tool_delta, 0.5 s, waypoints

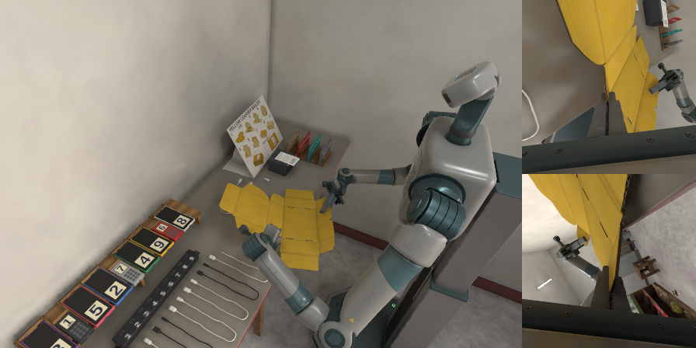R 306 1038 981, -52 10 -85, 52 83 -22, 3. L 89 994 788, 34 67 66, 43 -73 53, 2. Base. Camera 1096, 1 64 77, 100 -2 0

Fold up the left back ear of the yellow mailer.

R539474512482513539497 L554494520533514520498 B500499500
